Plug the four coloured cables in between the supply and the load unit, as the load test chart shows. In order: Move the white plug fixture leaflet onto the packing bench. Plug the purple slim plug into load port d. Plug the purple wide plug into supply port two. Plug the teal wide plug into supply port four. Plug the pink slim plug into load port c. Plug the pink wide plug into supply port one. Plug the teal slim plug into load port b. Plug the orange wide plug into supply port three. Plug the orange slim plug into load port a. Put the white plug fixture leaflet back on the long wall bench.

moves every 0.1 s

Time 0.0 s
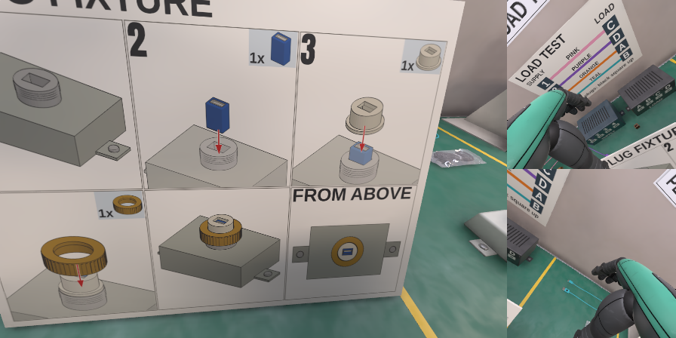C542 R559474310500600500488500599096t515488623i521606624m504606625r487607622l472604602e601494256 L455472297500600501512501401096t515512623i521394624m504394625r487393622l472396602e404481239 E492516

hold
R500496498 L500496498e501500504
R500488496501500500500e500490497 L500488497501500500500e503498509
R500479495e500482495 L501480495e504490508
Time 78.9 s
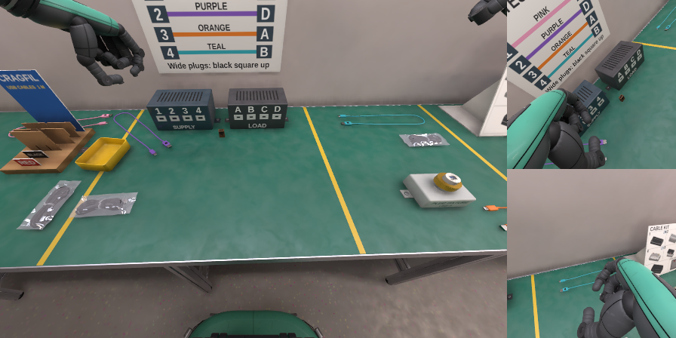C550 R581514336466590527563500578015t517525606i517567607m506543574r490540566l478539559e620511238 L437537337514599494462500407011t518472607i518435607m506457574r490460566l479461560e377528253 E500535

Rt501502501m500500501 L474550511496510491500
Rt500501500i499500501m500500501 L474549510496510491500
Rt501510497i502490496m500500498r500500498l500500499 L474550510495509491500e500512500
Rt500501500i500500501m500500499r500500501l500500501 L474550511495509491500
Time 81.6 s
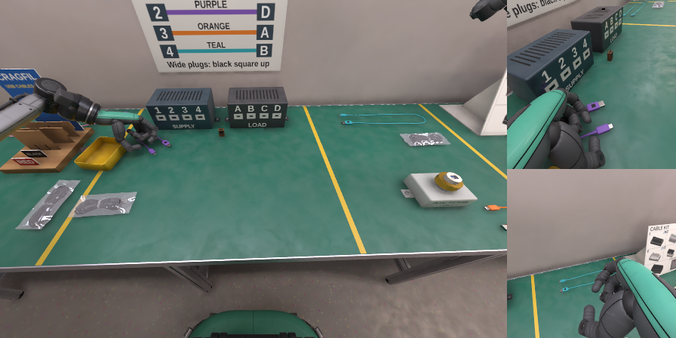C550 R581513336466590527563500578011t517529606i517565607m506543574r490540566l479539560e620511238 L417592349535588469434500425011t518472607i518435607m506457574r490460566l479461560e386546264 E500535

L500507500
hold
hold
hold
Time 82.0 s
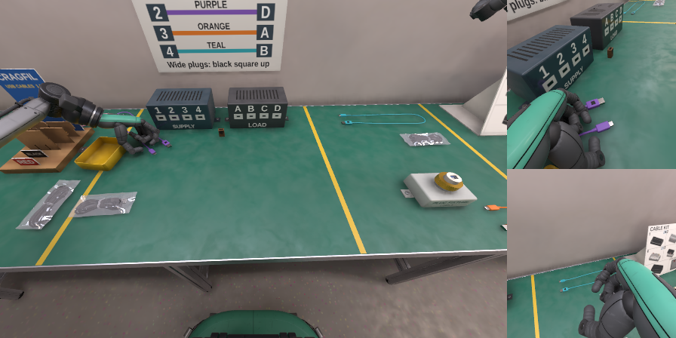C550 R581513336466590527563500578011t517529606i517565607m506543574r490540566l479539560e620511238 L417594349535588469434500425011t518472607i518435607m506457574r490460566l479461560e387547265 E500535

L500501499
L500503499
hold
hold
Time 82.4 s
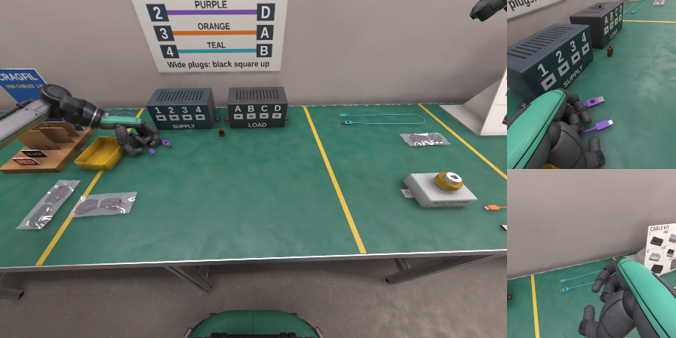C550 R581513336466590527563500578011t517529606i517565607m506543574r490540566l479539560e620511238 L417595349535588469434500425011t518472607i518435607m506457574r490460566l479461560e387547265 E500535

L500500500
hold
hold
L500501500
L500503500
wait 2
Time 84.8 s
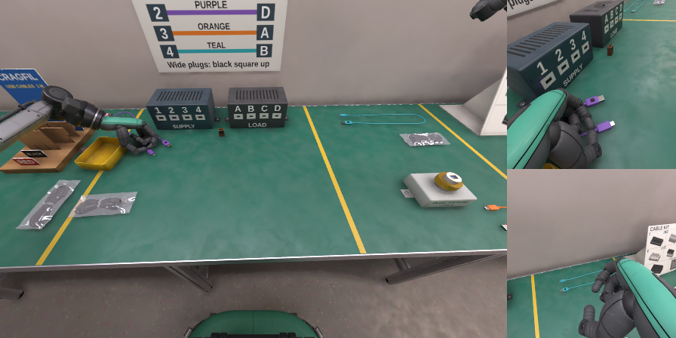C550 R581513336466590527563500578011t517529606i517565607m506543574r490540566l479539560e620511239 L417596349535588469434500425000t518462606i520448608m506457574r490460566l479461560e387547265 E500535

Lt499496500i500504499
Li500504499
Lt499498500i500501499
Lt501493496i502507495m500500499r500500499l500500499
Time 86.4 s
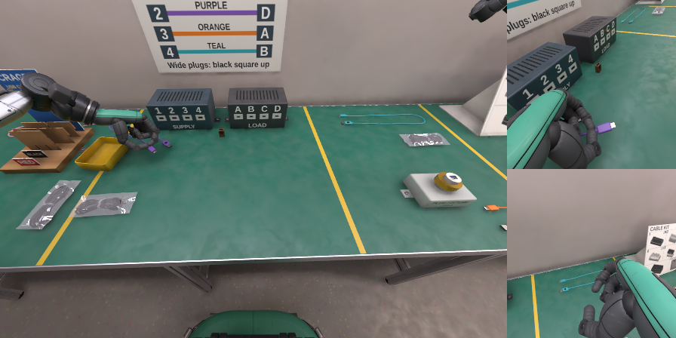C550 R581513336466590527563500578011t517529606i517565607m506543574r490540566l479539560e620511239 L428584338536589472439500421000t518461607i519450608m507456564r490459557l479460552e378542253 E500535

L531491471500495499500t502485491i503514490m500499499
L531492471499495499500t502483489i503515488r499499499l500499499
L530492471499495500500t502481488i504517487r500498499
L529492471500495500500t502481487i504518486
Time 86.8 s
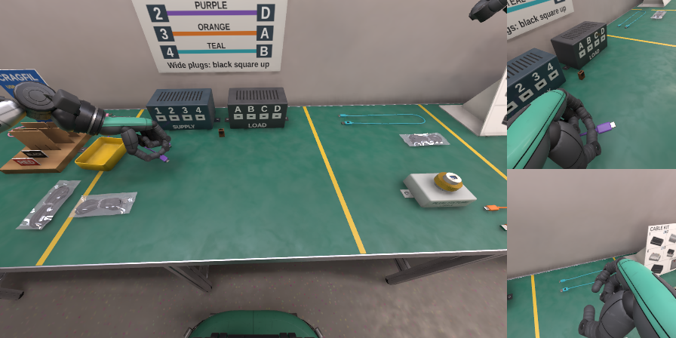C550 R581513336466590527563500578011t517529606i517565607m506543574r490540566l479539560e620511238 L441580326539589474445500416000t518460606i519450608m507455563r490458556l478459551e373539243 E500535

L530492471500494499500
L530492471500494499500t502481487
L527492474500496500500
L521494480500497500500
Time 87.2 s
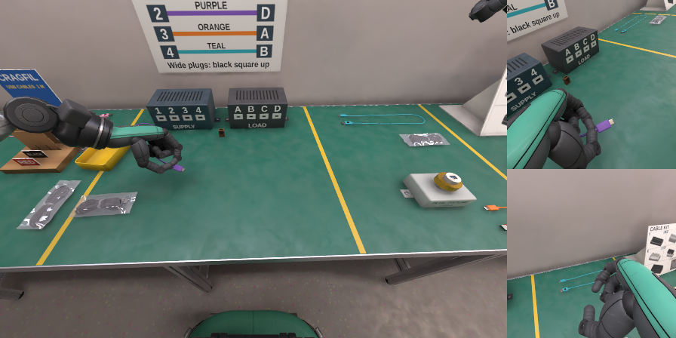C550 R581513336466590527563500578011t517529606i517565607m506543574r490540566l479539560e620511239 L453577315541589478451500413000t518460607i519450608m507455563r490457556l478459551e370536237 E500535

L513496487
L505499494499499499500t502482488i504516487
Lt502487492i503513491m500499499r500499499l500499500
Lt501491495i502509494
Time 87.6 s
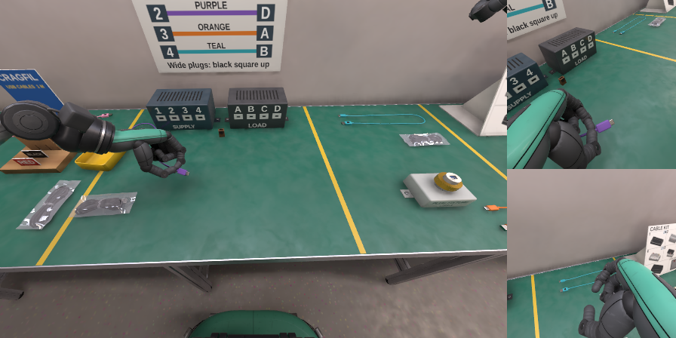C550 R581513336466590527563500578011t517529606i517565607m506543574r490540566l479539560e620511238 L455576312542588478453500412000t518461607i519450608m507455562r490457556l478458551e370535235 E500535

hold
L500499500t501490494
hold
hold
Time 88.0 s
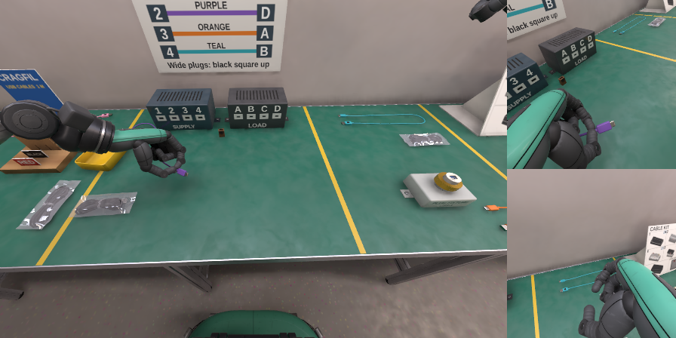C550 R581513336466590527563500578011t517529606i517565607m506543574r490540566l479539560e620511238 L455576313542588478453500412000t518461607i519450608m507454562r490456555l478458551e370535235 E500535

Lm500501501r500501500
hold
hold
B500498500
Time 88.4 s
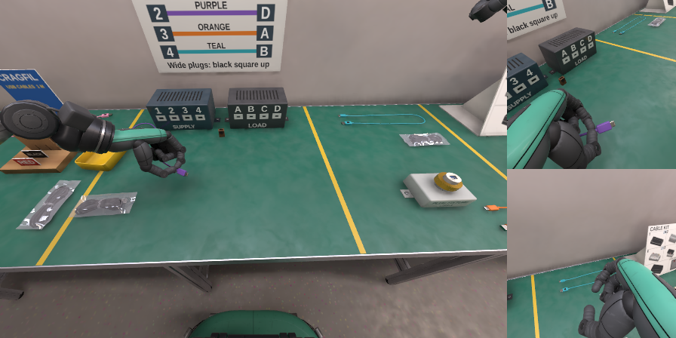C550 R581513336466590527563500578011t517529606i517565607m506543574r490540566l479539560e620511238 L455576313542588478453500412000t518461607i519450608m507455563r490457556l478458551e370535235 E500535

B500496500
B499495500
B499494500
B499492501
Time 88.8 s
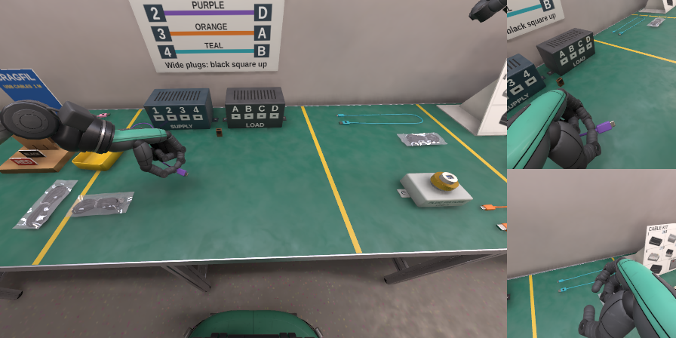C550 R581513336466590527563500578011t517529606i517565607m506543574r490540566l479539560e620511239 L455576313542588478453500412000t518461607i519450608m507455563r490457556l478458551e370535236 E500535

B499491501
B499490500
B499490500
B498489501
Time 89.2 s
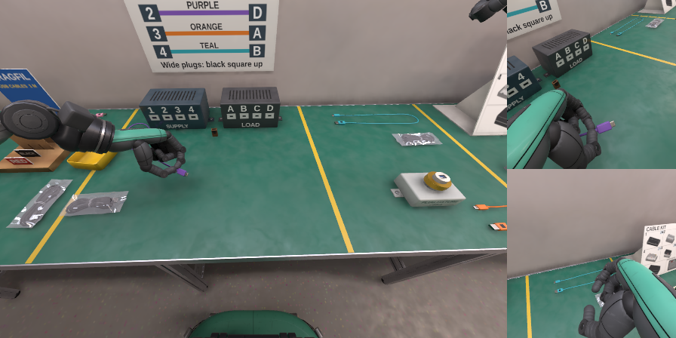C550 R581513336466590527563500578011t517529606i517565607m506543574r490540566l479539560e619511238 L455576313542588478453500412000t518461607i519450608m507455563r490457556l478458551e369535236 E500535

L500500500 B498490501
B499490500
B499490500
B499491500
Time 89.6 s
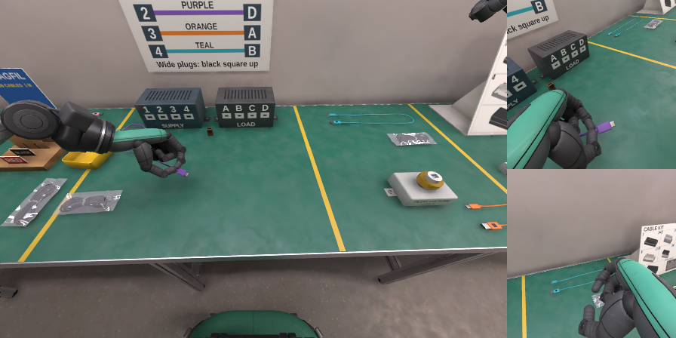C550 R581513336466590527563500578011t517529606i517565607m506543574r490540566l479539560e619511238 L455577313542588478453500412000t518461607i519450608m507455563r490457556l478458551e370535236 E500535

B499492500
B499493500
B499494501
hold
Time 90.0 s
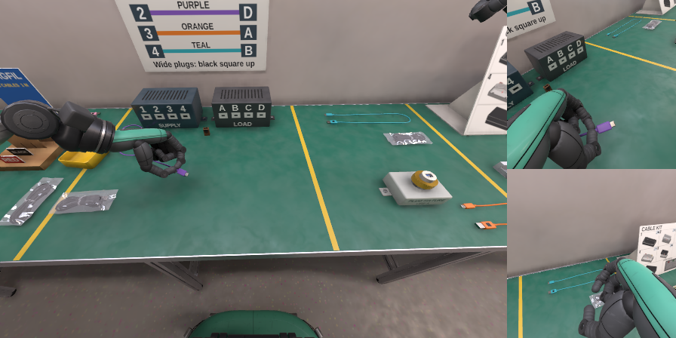C550 R581513336466590527563500578011t517529606i517565607m506543574r490540566l479539560e620511239 L455576313542588478453500412000t518461607i519450608m507455563r490457556l478458551e370535236 E500535

B500498500
hold
B500498500
B499497500
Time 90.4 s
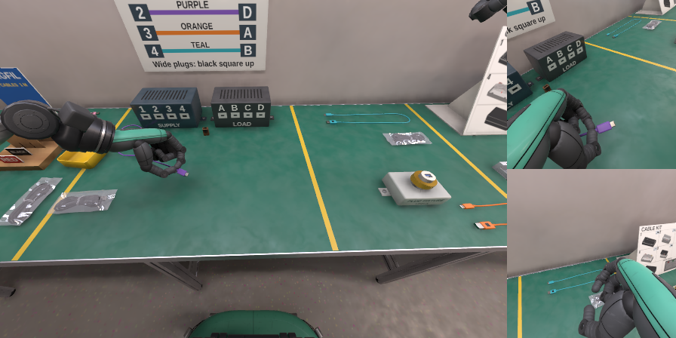C550 R581513336466590527563500578011t517529606i517565607m506543574r490540566l479539560e620511238 L455576313542588478453500412000t518461607i519450608m507455563r490457556l478458551e370535235 E500535

B499495500
B499494500
B499493500
B499492501
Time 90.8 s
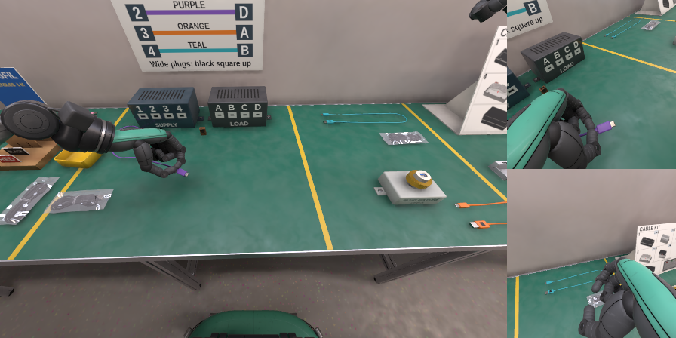C550 R581513336466590527563500578011t517529606i517565607m506543574r490540566l479539560e619511238 L455576313542588478453500412000t518461607i519450608m507455563r490457556l478458551e370535236 E500535

B499491501
B499490500
B499489500
B499489501
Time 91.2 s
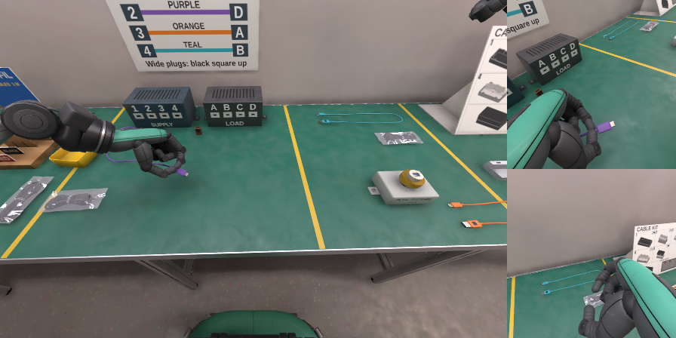C550 R581513336466590527563500578011t517529606i517565607m506543574r490540566l479539560e620511239 L455576313542588478453500412000t518461607i519450608m507455563r490457556l478458551e370535236 E500535

B498490501
B498491500
B499491500
B499492500
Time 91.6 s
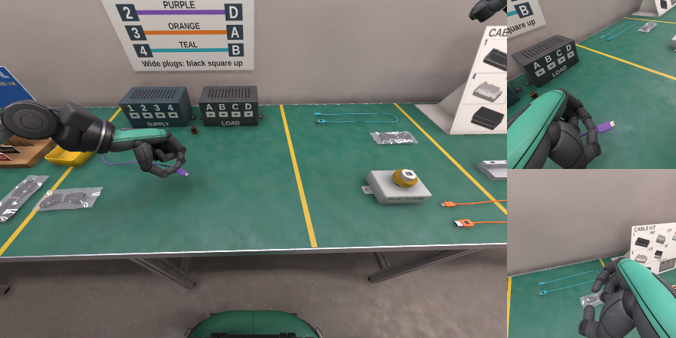C550 R581513336466590527563500578011t517529606i517565607m506543574r490540566l479539560e620511239 L455576313542588478453500412000t518461607i519450608m507455563r490457556l478458551e370535236 E500535

B499493500
B499495500
B500496500
hold
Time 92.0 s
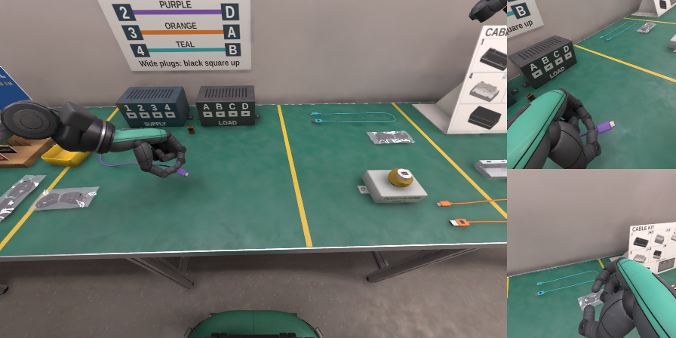C550 R581513336466590527563500578011t517529606i517565607m506543574r490540566l479539560e620511239 L455576313542588478453500412000t518461607i519450608m507455563r490457556l478458551e370535236 E500535

hold
B500499500
B499497501
B499495501
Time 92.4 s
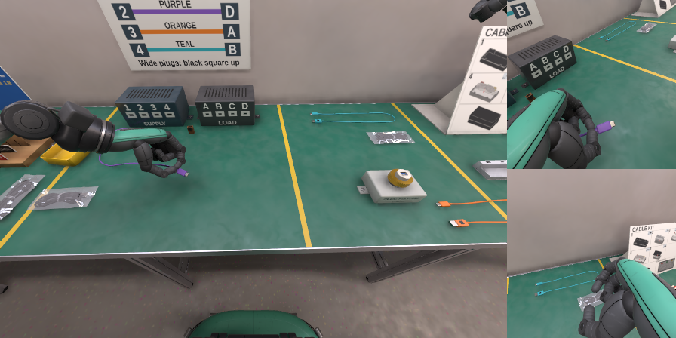C550 R581513336466590527563500578011t517529606i517565607m506543574r490540566l479539560e620511238 L455577313542588478453500412000t518461607i519450608m507455563r490457556l478458551e370535236 E500535

B499493500
B499492500
B499492500
B499491500
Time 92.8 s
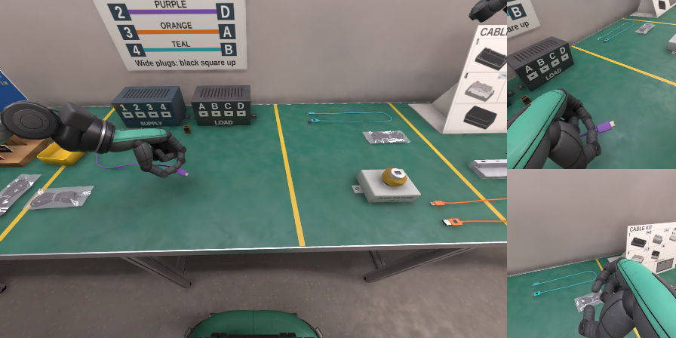C550 R581513336466590527563500578011t517529606i517565607m506543574r490540566l479539560e619511239 L455576313542588478453500412000t518461607i519450608m507455563r490457556l478458551e370535235 E500535

B499490500
B499489501
B499489501
B498490500
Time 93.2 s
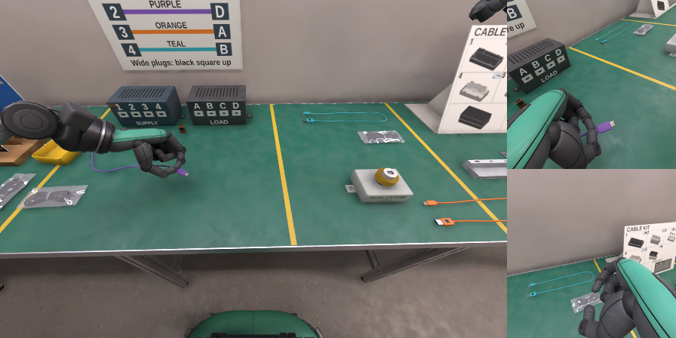C550 R581513336466590527563500578011t517529606i517565607m506543574r490540566l479539560e619511238 L455576313542588478453500412000t518461607i519450608m507455563r490457556l478458551e369535236 E500535

B498491500
B499491500
B499492501
B499493500
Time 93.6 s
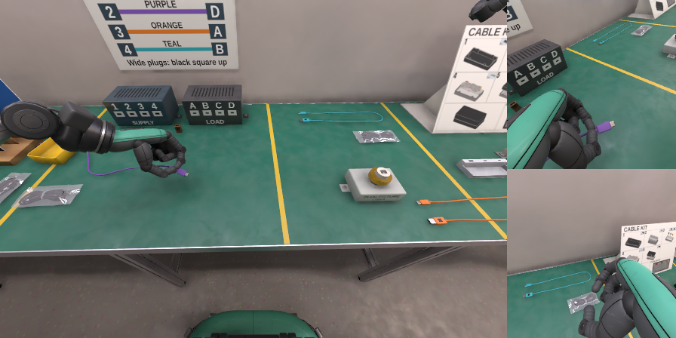C550 R581513336466590527563500578011t517529606i517565607m506543574r490540566l479539560e619511238 L455576313542588478453500412000t518461607i519450608m507455563r490457556l478458551e370535236 E500535

B500495500
B500497500
hold
B500499500
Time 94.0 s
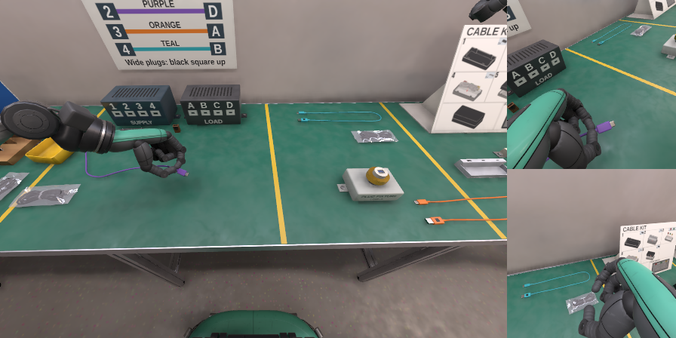C550 R581513336466590527563500578011t517529606i517565607m506543574r490540566l479539560e620511238 L455576313542588478453500412000t518461607i519450608m507455563r490457556l478458551e370535235 E500535

B500498500
B499496500
B499495500
B499494500
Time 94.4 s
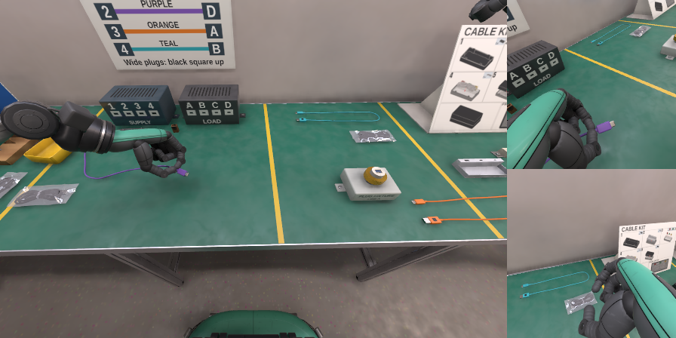C550 R581513336466590527563500578011t517529606i517565607m506543574r490540566l479539560e619511239 L455576313542588478453500412000t518461607i519450608m507455563r490457556l478458551e370535236 E500535

B499493501
B499491501
B499490500
B499490500
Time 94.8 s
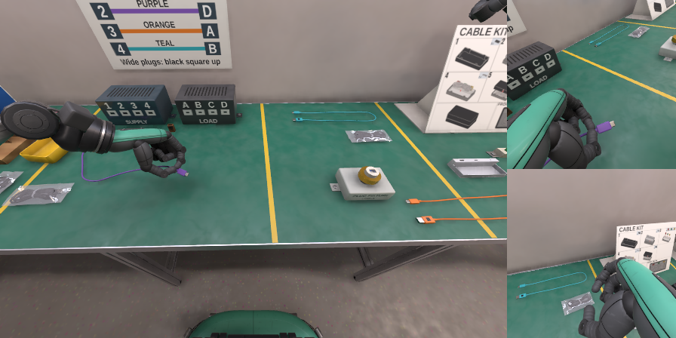C550 R581513336466590527563500578011t517529606i517565607m506543574r490540566l479539560e619511239 L455576313542588478453500412000t518461607i519450608m507455563r490457556l478458551e370535235 E500535

B499490501
B499490501
B498490500
B498490500
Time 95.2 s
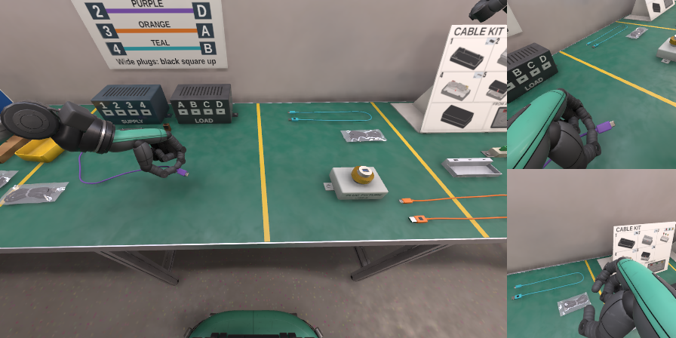C550 R581513336466590527563500578011t517529606i517565607m506543574r490540566l479539560e619511238 L455577313542588478453500412000t518461607i519450608m507455563r490457556l478458551e370535235 E500535

B499490500
B499492500
B499493500
B499494501
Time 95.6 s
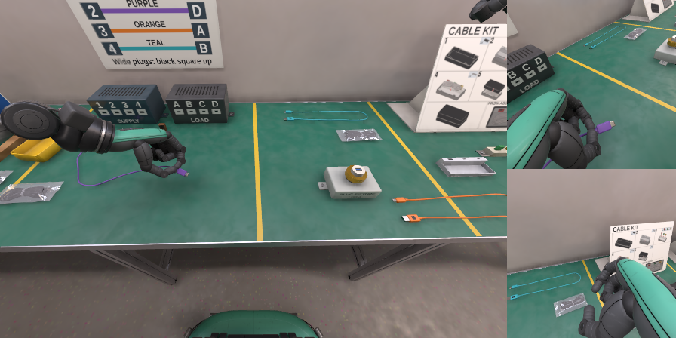C550 R581513336466590527563500578011t517529606i517565607m506543574r490540566l479539560e620511238 L455576313542588478453500412000t518461607i519450608m507455563r490457556l478458551e370535236 E500535

B500496501
B500498500
hold
B500499500
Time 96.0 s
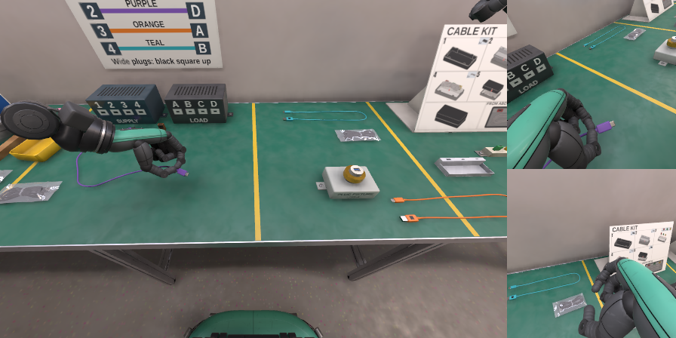C550 R581513336466590527563500578011t517529606i517565607m506543574r490540566l479539560e620511238 L455576313542588478453500412000t518461607i519450608m507455563r490457556l478458551e370535235 E500535

B499497500
B499495500
B499494500
B499493500
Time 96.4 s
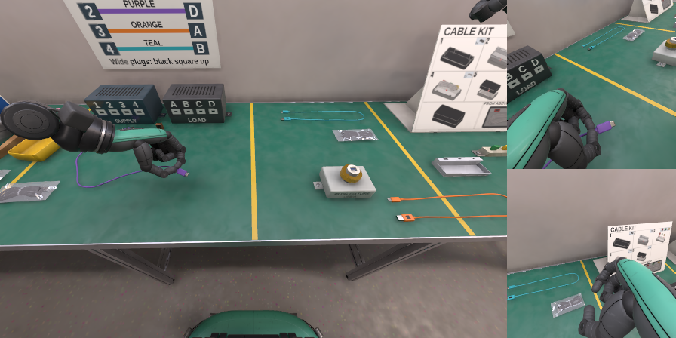C550 R581513336466590527563500578011t517529606i517565607m506543574r490540566l479539560e619511239 L455576313542588478453500412000t518461607i519450608m507455563r490457556l478458551e370535236 E500535

B499492500
B499491501
B499490501
B499489500
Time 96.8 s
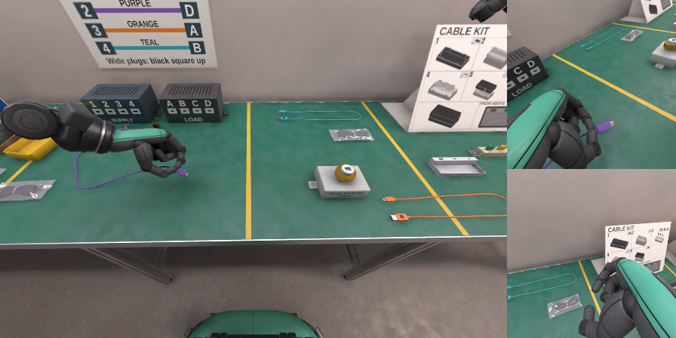C550 R581513336466590527563500578011t517529606i517565607m506543574r490540566l479539560e620511238 L455576313542588478453500412000t518461607i519450608m507455563r490457556l478458551e370535235 E500535

B499490500
B498490501
B498490501
B499491500
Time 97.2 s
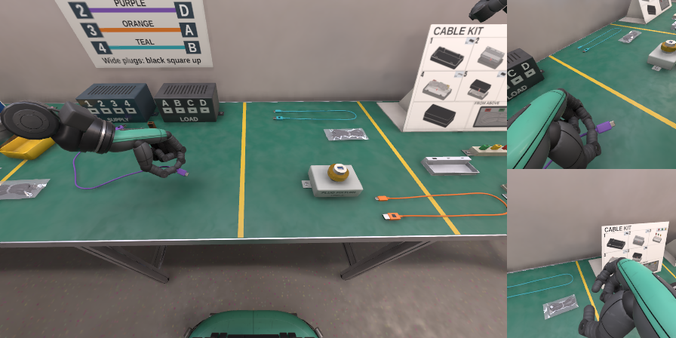C550 R581513336466590527563500578011t517529606i517565607m506543574r490540566l479539560e620511238 L455576313542588478453500412000t518461607i519450608m507455563r490457556l478458551e370535235 E500535

B499492500
B499493500
B499494500
B500496500
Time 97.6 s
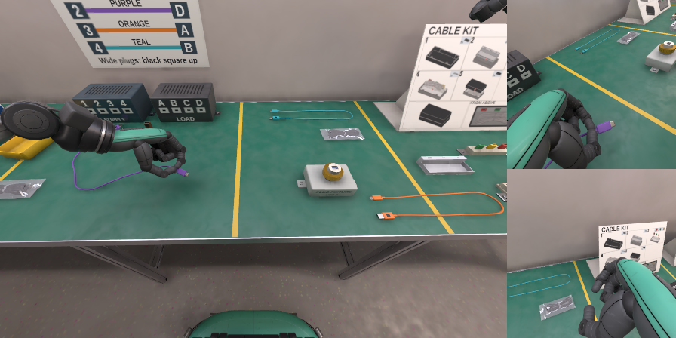C550 R581513336466590527563500578011t517529606i517565607m506543574r490540566l479539560e620511238 L455576313542588478453500412000t518461607i519450608m507455563r490457556l478458551e370535236 E500535

hold
hold
B500499500
B499497500
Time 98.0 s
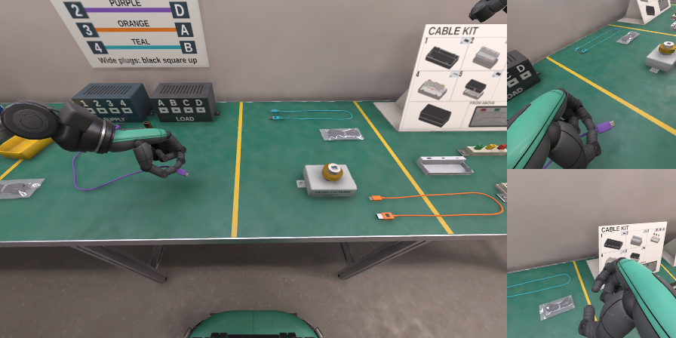C550 R581513336466590527563500578011t517529606i517565607m506543574r490540566l479539560e620511238 L455577313542588478453500412000t518461607i519450608m507455563r490457556l478458551e370535235 E500535

B499495500
B499494500
B499493500
B499492501
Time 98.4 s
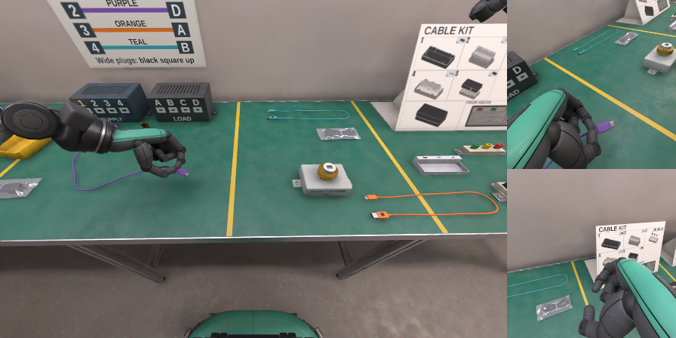C550 R581513336466590527563500578011t517529606i517565607m506543574r490540566l479539560e619511238 L455576313542588478453500412000t518461607i519450608m507455563r490457556l478458551e370535236 E500535

B499490501
B499490500
B499490500
B499490500
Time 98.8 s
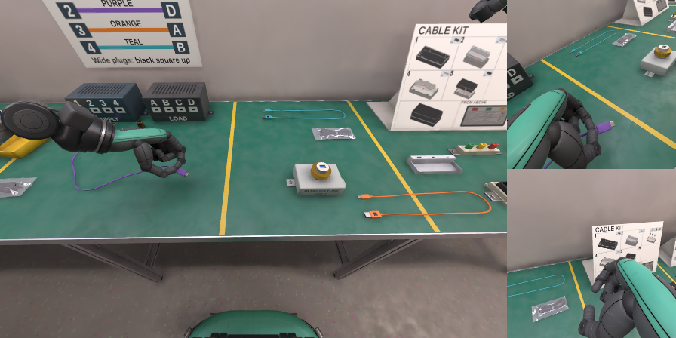C550 R581513336466590527563500578011t517529606i517565607m506543574r490540566l479539560e620511239 L455576313542588478453500412000t518461607i519450608m507455563r490457556l478458551e370535236 E500535

B498489501
B498490501
B499491500
B499492500
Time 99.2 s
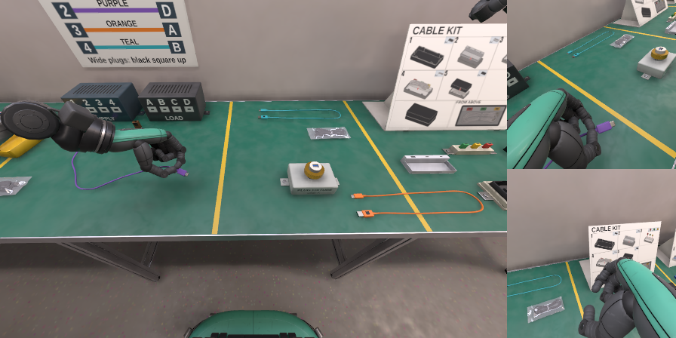C550 R581513336466590527563500578011t517529606i517565607m506543574r490540566l479539560e619511239 L455576313542588478453500412000t518461607i519450608m507455563r490457556l478458551e370535236 E500535

B499492500
B499494500
B500496500
B500497500
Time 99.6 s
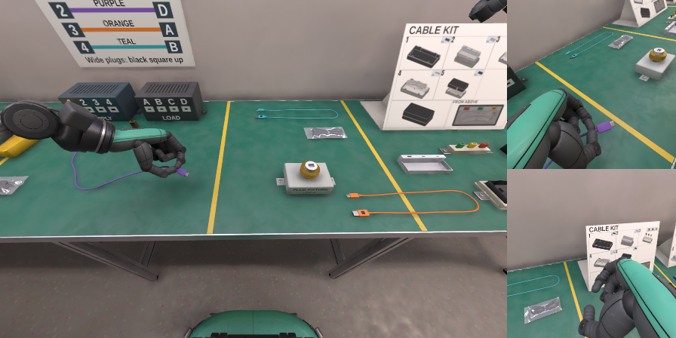C550 R581513336466590527563500578011t517529606i517565607m506543574r490540566l479539560e620511239 L455576313542588478453500412000t518461607i519450608m507455563r490457556l478458551e370535236 E500535

hold
hold
B500498501
B499496501
